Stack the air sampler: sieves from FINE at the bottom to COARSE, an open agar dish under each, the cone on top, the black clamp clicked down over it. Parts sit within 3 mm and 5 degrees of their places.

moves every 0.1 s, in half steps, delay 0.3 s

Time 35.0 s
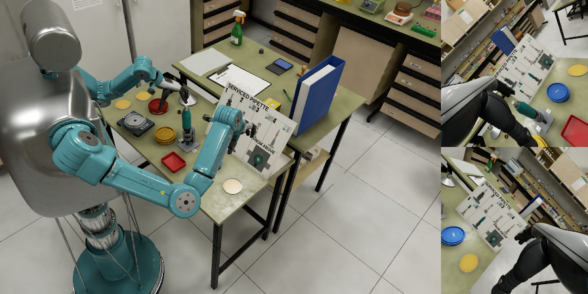C546 R528717456500600500565500576096t515488623i521606624m504606625e481701381 L462730524500600500410500456096t515514622i521397625m504393625e384724530

B503496489
hold
hold
hold
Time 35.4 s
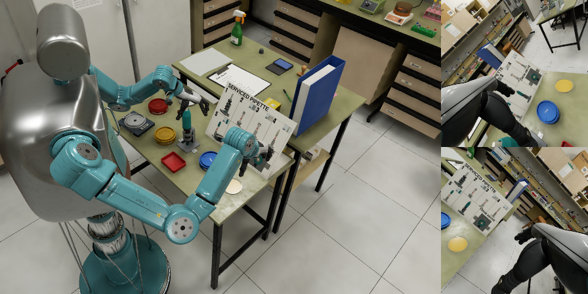C546 R537717433500600500574500567096t515488623i521606624m504606625e481701365 L480729509500600500405500468096t515514622i521397625m504393625e403724525

hold
hold
R500506500 L500506500
R500518502e500520500 L500518502e500520494
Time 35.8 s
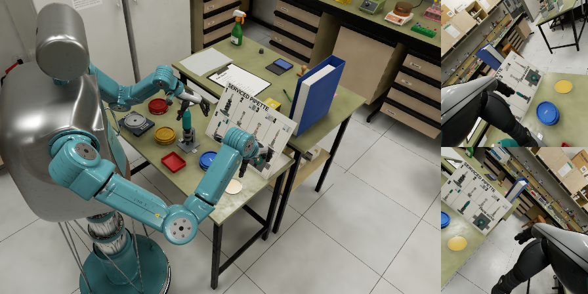C546 R537717433500600500574500567096t515488623i521606624m504606625e481701365 L480729509500600500405500468096t515514622i521397625m504393625e403724525

R500532500e502536502 L500532500e505538492
R500544500e504546500 L500542498e505548492
R502550500e502548500 L502550500e499550492
R500552500e500550500 L500552500e497550492
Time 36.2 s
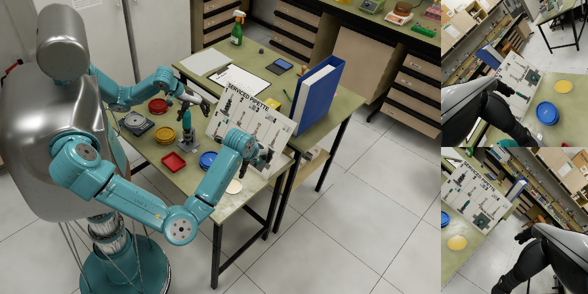C546 R537719433500600500574500567096t515488623i521606624m504606625e480703365 L480731509500600500405500468096t515514622i521397625m504393625e403726525

R500546500e502546500 L500546500e500548494
R500542500e504544500 L500542500e504546496
R500542500e506544500 L500542500e504546498
R500542500e506546500 L500542500e504546498
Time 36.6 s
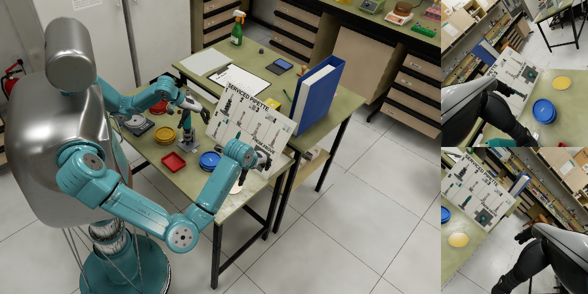C546 R537729433500600500574500567096t515488623i521606624m504606625e481713364 L480742509500600500405500468096t515514622i521397625m504393625e403737523

R500544500e504546500 L500544500e504546496
R500544500e506544498 L500542500e504546496
R500540500500500502500e506544498 L500540500e506546496
R500542500e506546500 L500542500e504546496
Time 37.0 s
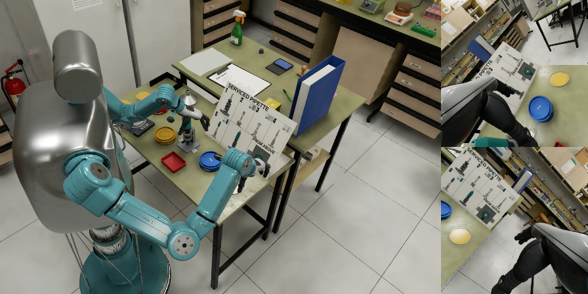C546 R537739433500600500574500567096t515488623i521606624m504606625e482723364 L480751509500600500405500468096t515514622i521397625m504393625e403747522

R500540500e506546500 L500542500e506546496
R500542500e506546498 L500542500e506548494
R500538500e508544499 L500536500e508548495
R498528500e510540499 L500528500e514544495
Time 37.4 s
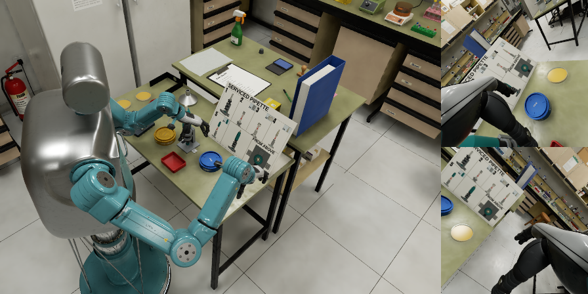C546 R537748433499600500574500567096t515488623i521606624m504606625e483733364 L480760509500600500405500468096t515514622i521397625m504393625e404757522

R498512500500500498500e508526499 L500514500e512528495
Le506510494
hold
hold
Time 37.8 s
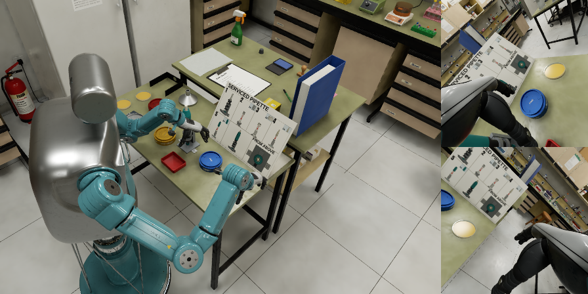C546 R537756432499600500574501567096t515488623i521606624m504606625e485743364 L480768509500600500405500468096t515514622i521397625m504393625e406767521

hold
hold
L506504494500502500500
L517508487500506500500
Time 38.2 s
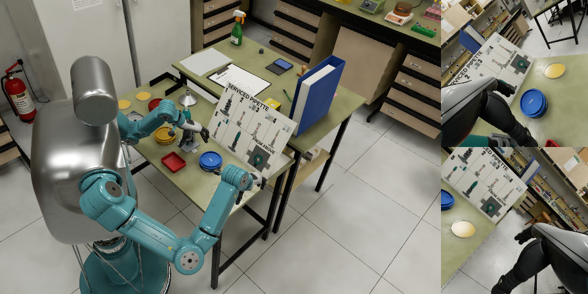C546 R537756432500600500574500567096t515488623i521606624m504606625e485744364 L480768509500600500405500468096t515514622i521397625m504393625e407769520

L536514476500510500500
L551520466500512500500e530490500
L565524455500512500500e542482507
L576528447500510500500e552474508
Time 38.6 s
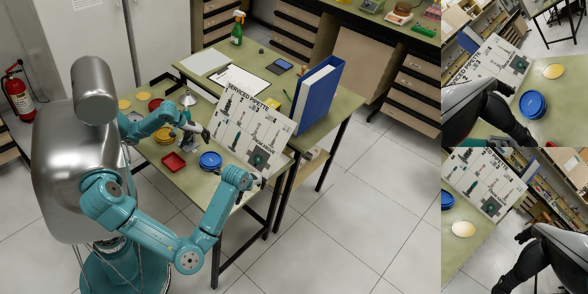C546 R537756433500600500574500567096t515488623i521606624m504606625e485744364 L482769507500600500405500470096t515514622i521397625m504393625e408769519

L582530444e558470502
L582532442498502498500e564466501
L582532442498500498500e566460499
L582532446498498498500e565460483
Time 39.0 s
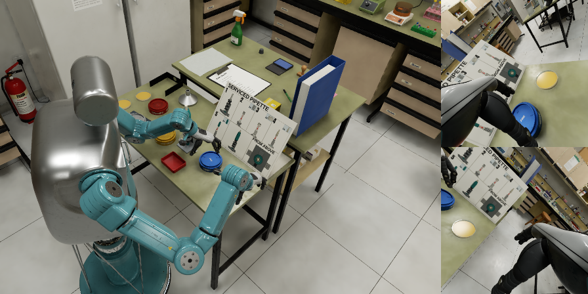C546 R537756433500600500574500567096t515488623i521606624m504606625e485744364 L495774498499600501402500478096t515514622i521397625m504393625e417765520

L578536447e555470462
L568540453
L547542465
L528542480500500498500
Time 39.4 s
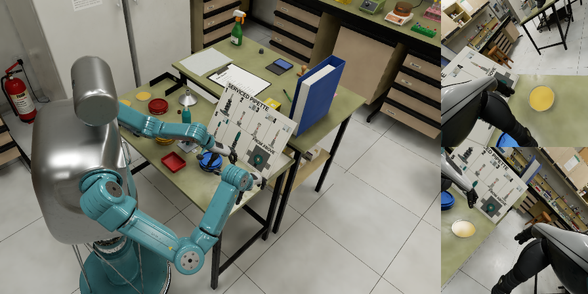C546 R537756433500600500574500567096t515488623i521606624m504606625e485744364 L513781486499600500402499478096t515514622i521396625m504393625e431757518

R500500500 L513534491
L506526496
L502518498
L500512500
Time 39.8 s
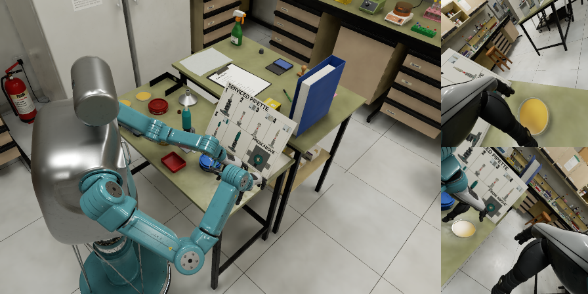C546 R537756433500600500574500567096t515488623i521606624m504606625e485744364 L524790479499600500402499478096t515514622i521396625m504393625e437754509

L500506500
hold
hold
hold
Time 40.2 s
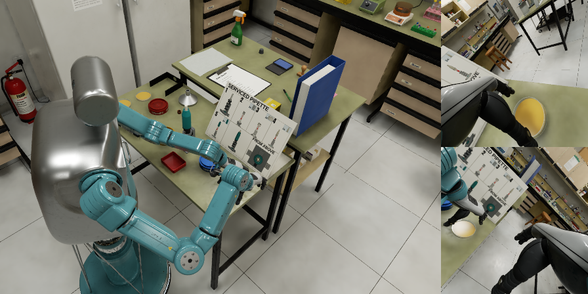C546 R537756432500600500574500567096t515488623i521606624m504606625e485744364 L525794478500600500402500478096t515514622i521396625m504393625e437755508

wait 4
L498508500
L498516498
L500528498
L500536498
L500532500
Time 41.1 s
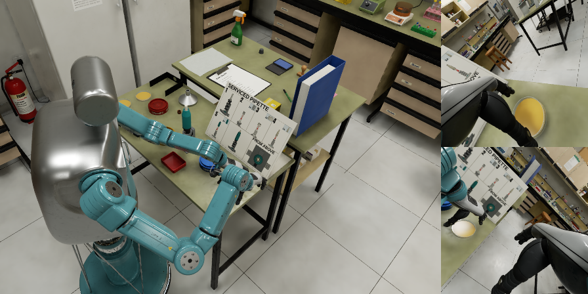C546 R537756432500600500574500567096t515488623i521606624m504606625e485744364 L525795478500600500402500478096t515514622i521396625m504393625e437755508

L500522500
hold
L500504500
hold
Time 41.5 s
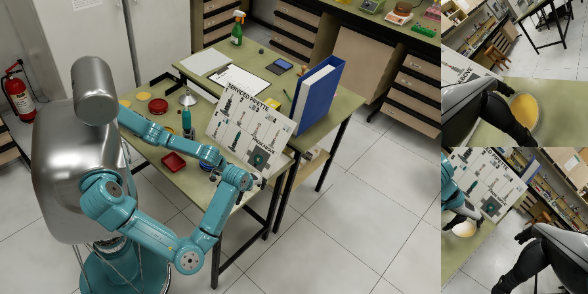C546 R537756432500600500574500567096t515488623i521606624m504606625e485744364 L525801478500600500402500478096t515514622i521396625m504393625e436756507

Lt500492502i500505501m500504501
Li500505501
Lt500492502m500504501
Li501498499m500505500
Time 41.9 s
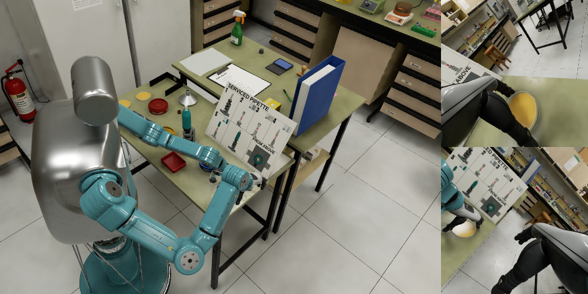C546 R537756432500600500574500567096t515488623i521606624m504606625e485744364 L525803478500600500402500478096t515513622i521396625m504393625e435756507

Lt500501500i501492498
Lt500502500m500504500
Lm500505500
hold
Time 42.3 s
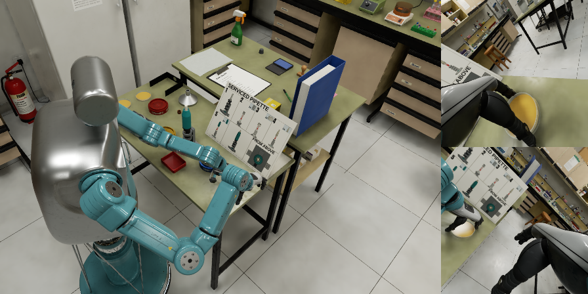C546 R537756432500600500574500567096t515488623i521606624m504606625e485744364 L525803478500600500402500478090t515506624i521404627m504399626e435756507

Lt500506499m500504500
Lm500505500
Lm500505500
Lm500505500
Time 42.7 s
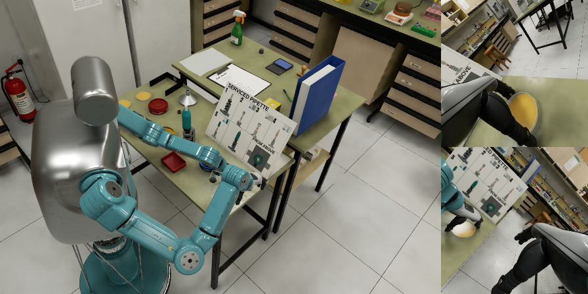C546 R537756432500600500574500567096t515488623i521606624m504606625e485744364 L525803478500600500402500478093t515508624i521396625m504404625e435756507

Lm500505500
Lm500505500
Lm500505500
Lm500505500
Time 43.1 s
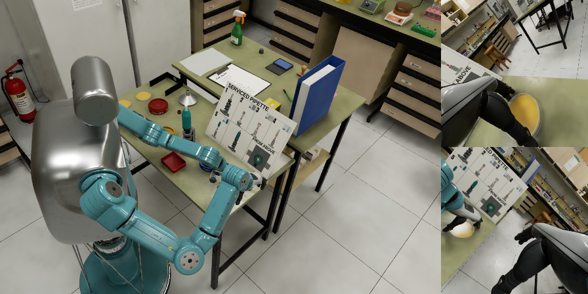C546 R537756432500600500574500567096t515488623i521606624m504606625e485744364 L525803478500600500402500478095t515513622i521396625m504410625e435756507

Lt500492503i500502501m500501500
Lt500486504i500505501m500501499
Lt500482504i499508502m500503499
Lm500506499
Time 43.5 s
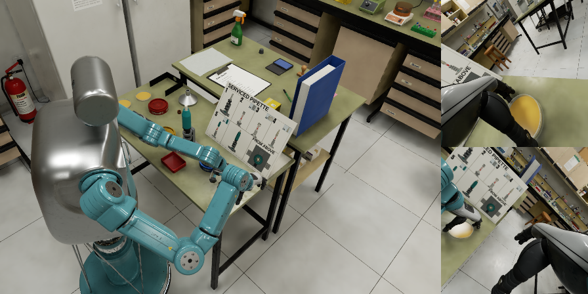C546 R537756432500600500574500567096t515488623i521606624m504606625e485744364 L525803478500600500402500478093t516513622i521396625m504415626e435756507

Lt499489502i500504501m500510499
Lt499491502
hold
Li500501500
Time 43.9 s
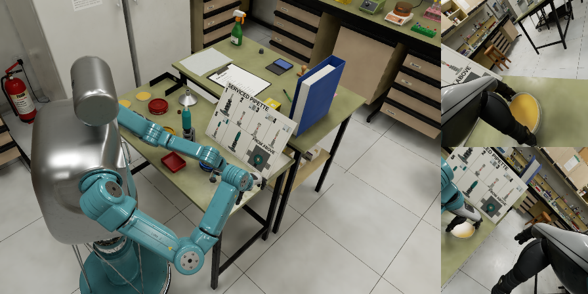C546 R537756432500600500574500567096t515488623i521606624m504606625e485744364 L525803478500600500402500478084t516506625i521405627m504410625e436756507

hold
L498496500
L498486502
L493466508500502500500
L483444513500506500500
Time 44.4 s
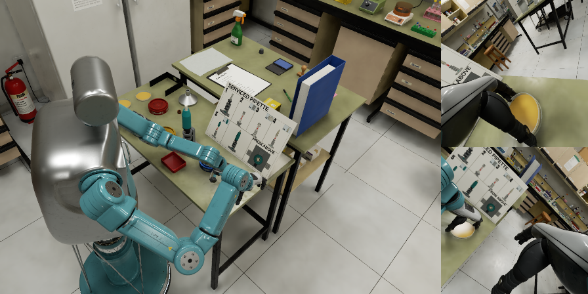C546 R537756432500600500574500567096t515488623i521606624m504606625e485744364 L525803478500600500402500478083t516507625i521406627m504410625e436756507

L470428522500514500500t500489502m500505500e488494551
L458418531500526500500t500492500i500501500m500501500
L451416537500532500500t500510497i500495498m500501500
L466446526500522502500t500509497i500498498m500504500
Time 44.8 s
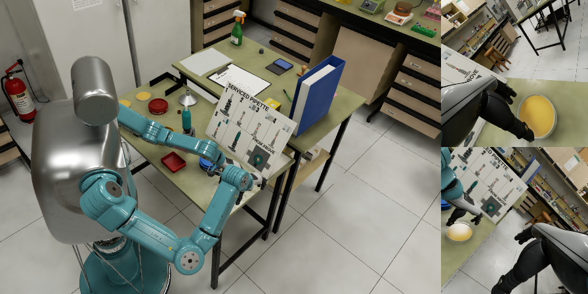C546 R537756432500600500574500567096t515488623i521606624m504606625e485744364 L522794480500600500402500481070t515498627i521406627m504419624e435756510

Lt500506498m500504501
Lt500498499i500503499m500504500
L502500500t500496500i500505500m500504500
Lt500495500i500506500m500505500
